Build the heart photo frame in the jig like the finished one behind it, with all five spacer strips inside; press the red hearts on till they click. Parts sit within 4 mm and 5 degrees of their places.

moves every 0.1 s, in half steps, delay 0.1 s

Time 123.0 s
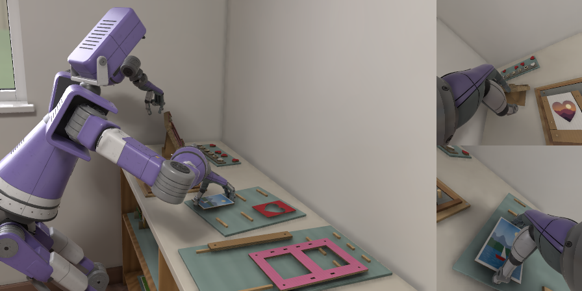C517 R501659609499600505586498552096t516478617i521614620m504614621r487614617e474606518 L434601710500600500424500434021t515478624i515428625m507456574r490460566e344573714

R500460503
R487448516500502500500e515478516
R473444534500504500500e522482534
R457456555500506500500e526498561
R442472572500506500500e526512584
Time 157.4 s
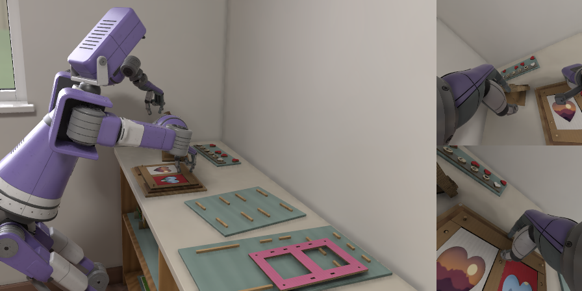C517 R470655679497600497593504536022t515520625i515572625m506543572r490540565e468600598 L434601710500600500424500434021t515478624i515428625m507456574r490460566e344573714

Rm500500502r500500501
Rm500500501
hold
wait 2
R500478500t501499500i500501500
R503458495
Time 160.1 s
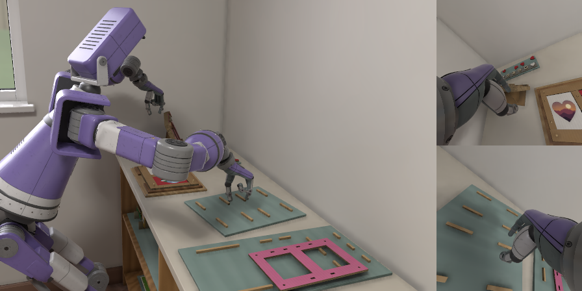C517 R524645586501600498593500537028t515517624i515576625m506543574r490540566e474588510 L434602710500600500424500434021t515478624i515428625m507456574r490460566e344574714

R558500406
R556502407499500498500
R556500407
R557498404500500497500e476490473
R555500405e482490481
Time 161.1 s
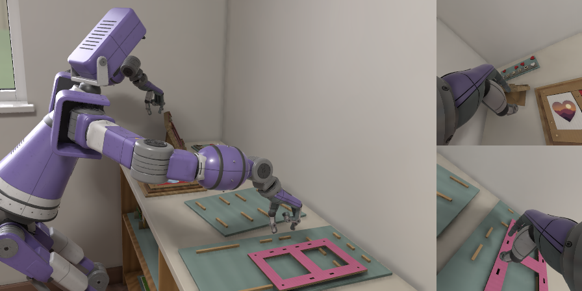C517 R554645534503600498593498536028t515517624i515576625m506543574r490540566e463584496 L434601710500600500424500434021t515478624i515428625m507456574r490460566e344574714

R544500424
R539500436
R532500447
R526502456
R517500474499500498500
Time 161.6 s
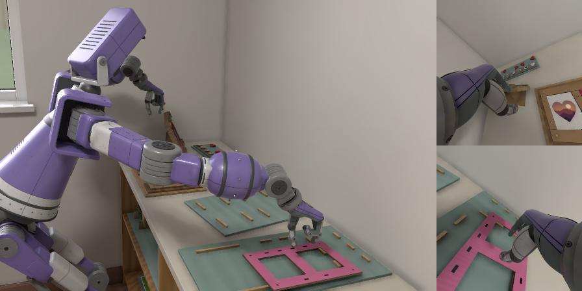C517 R565645516504600498593497536028t515517624i515576625m506543574r490540566e468587501 L434601710500600500424500434021t515478624i515428625m507456574r490460566e344574714

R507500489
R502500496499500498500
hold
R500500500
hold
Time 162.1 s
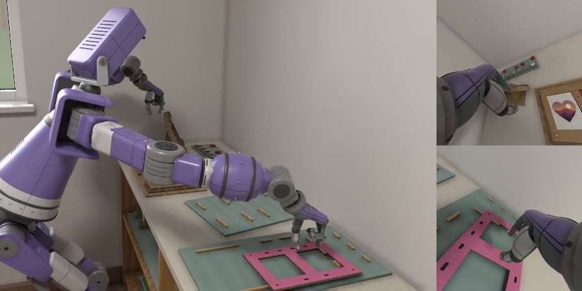C517 R566645514505600498593496536028t515517624i515576625m506543574r490540566e470588503 L434601710500600500424500434021t515478624i515428625m507456574r490460566e344574714

hold
hold
R492500499498500501500
R483500498497500502500
R482500499497502502500
R484500500498502504500
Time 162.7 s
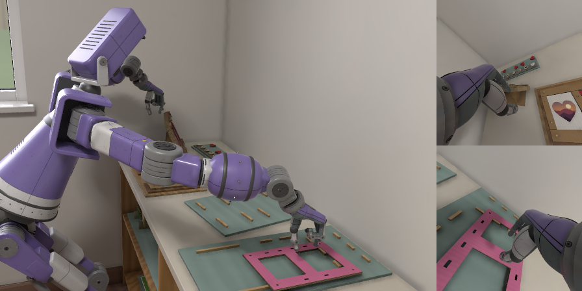C517 R565645514504600497593498536028t515517624i515576625m506543574r490540566e468587501 L434601710500600500424500434021t515478624i515428625m507456574r490460566e345574714

R490500500
hold
hold
hold
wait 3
R500520500
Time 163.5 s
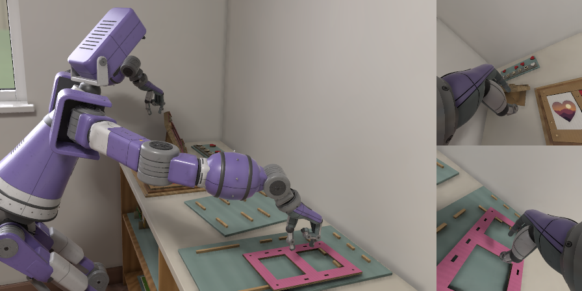C517 R562645513502600496593500536028t515517624i515576625m506543574r490540566e467587500 L434601710500600500424500434021t515478624i515428625m507456574r490460566e345574714

R500540500
R500548500
R500546500e506512511
R500538500
R499526498
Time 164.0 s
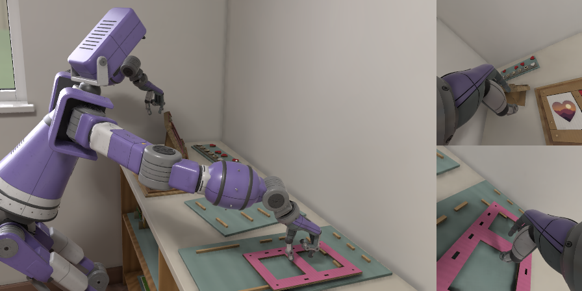C517 R562655513502600496593500536028t515517624i515576625m506543574r490540566e468590502 L434601710500600500424500434021t515478624i515428625m507456574r490460566e344573714

R500516500
hold
R500500500
hold
Rt500503500i500497500
Rt500505500i500495500
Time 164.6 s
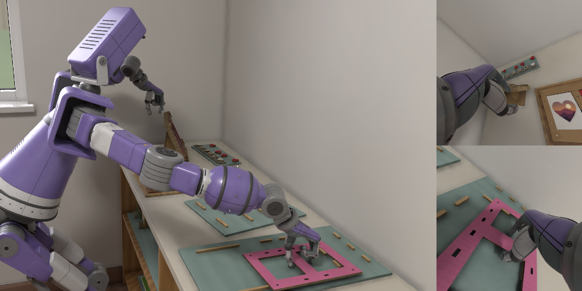C517 R562658513502600496593500536027t515517624i515576625m506543574r490540566e468591503 L434601710500600500424500434021t515478624i515428625m507456574r490460566e344573714

Rt500505500i500495500
Rt500505500i500495500
Rt500504500i500495500
Rt500504500i500495500
Rt500501500i500498500
Rt500504499i500495499m500500498r500500499
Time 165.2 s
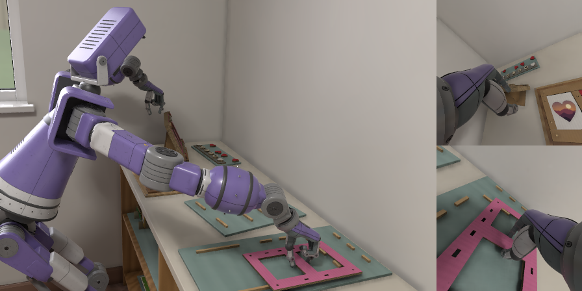C517 R562658513502600496593500536018t515524625i515570626m506543574r490540566e468591503 L434601710500600500424500434021t515478624i515428625m507456574r490460566e344573714

Rm500500497r500500497
Rt500506499i501494499m500500497
Rm500500497r500500497
Rr500501498
Rm500500498
R500496500
R500478500
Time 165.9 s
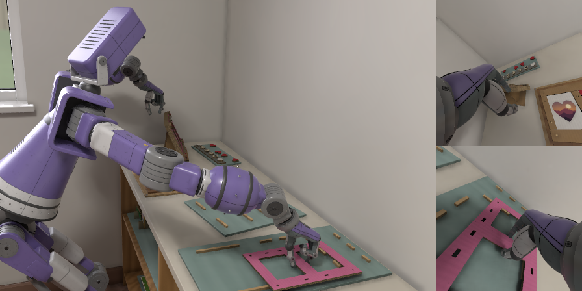C517 R562658513502600496593500535017t515524625i515570626m506543569r490541561e468591503 L434601710500600500424500434021t515478624i515428625m507456574r490460566e344573714

R497458505500498500500
R483446524500492500500
R468446543500486500500
R452460566500482500500
R442482582501480502500
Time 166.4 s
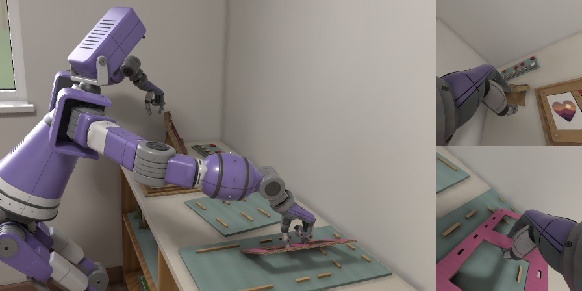C517 R558646520503600496591499542017t516524625i515570626m506543568r490541561e464586497 L434601710500600500424500434021t515478624i515428625m507456574r490460566e344573714

R438494590501478502500
R435500589501476502500t500503499i500497499r500500499
R435502589501476502500t500500501i499500501m500500506r500499505e490492490
R435500589501476502500t499502501i499498501e496492495
R437500591501474502500t500502501i500497501e499496498
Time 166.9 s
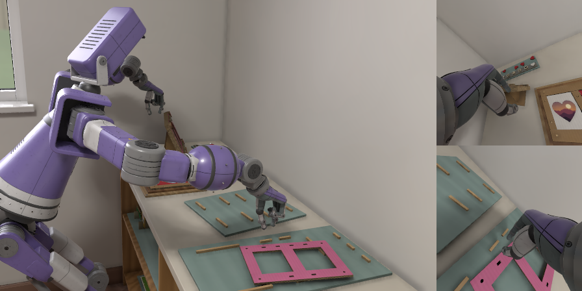C517 R541645544503600496580500560009t515530624i515564625m507543572r490540564e459584492 L434601710500600500424500434021t515478624i515428625m507456574r490460566e344573714

R437500585501474502500t500505500i501494500
R446500576502478503500t500506500i501493500
R473502537501488502500t500505500i501493500
R493502511t500505500i501493500
Rt500505500i501494499
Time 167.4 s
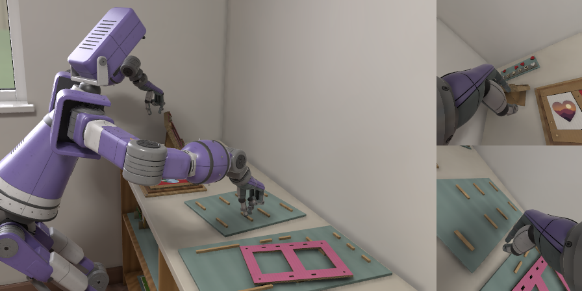C517 R528645561503600497568500573000t515537625i516555626m507543574r490540566e460584493 L434601710500600500424500434021t515478624i515428625m507456574r490460566e344574714

R500500500500500500500i500497500
Rt500495500i499508500
R500498500t500488499i498516500
R502496499t500483499i499518499
Rt500482500i499518500
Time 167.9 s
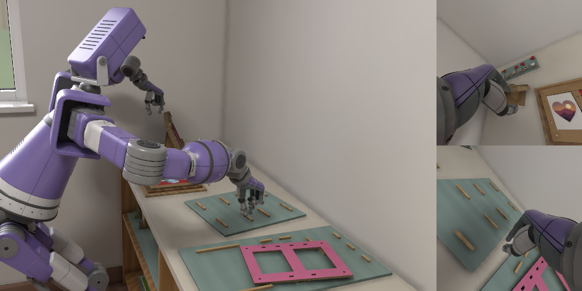C517 R528645562503600497568500573006t515532624i516563626m507543574r490540566e460584493 L434601710500600500424500434021t515478624i515428625m507456574r490460566e344574714

hold
Ri500506500
hold
hold
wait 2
R511500481500506500500t500501500i500499500
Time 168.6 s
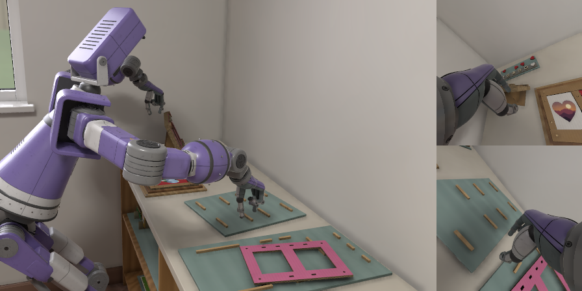C517 R529645561503600497568500573029t515516625i515577626m507543574r490540566e460584492 L434601710500600500424500434021t515478624i515428625m507456574r490460566e344574714

R524500463500514500500
R535500444502522499500
R543500435502526499500
R547500427502530499500
R547502424502534499500
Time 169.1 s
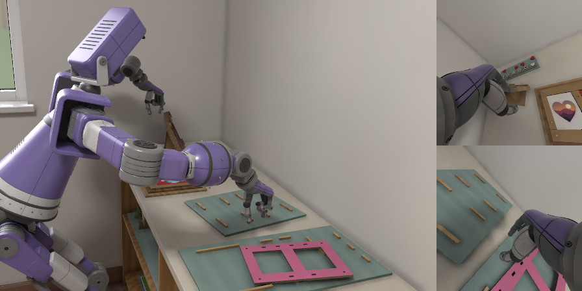C517 R535645550503600498578499563028t515517625i515577626m507543574r490540566e458584491 L434601710500600500424500434021t515478624i515428625m507456574r490460566e344574714

R549502423502536499500
R548500429500534500500
R545500431500532500500
R542502434500530497500
R538502442500526497500e512496508
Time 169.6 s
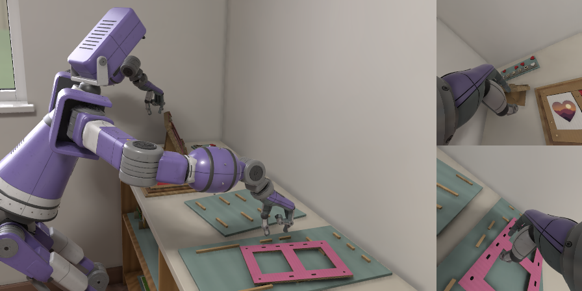C517 R548645530502600498594498535028t515517625i515577626m507543574r490540566e458584491 L434601710500600500424500434021t515478624i515428625m507456574r490460566e344574714

R536500446499522498500
R529498456499518498500
R521500468499512498500
R511500481500506500500
R504500492
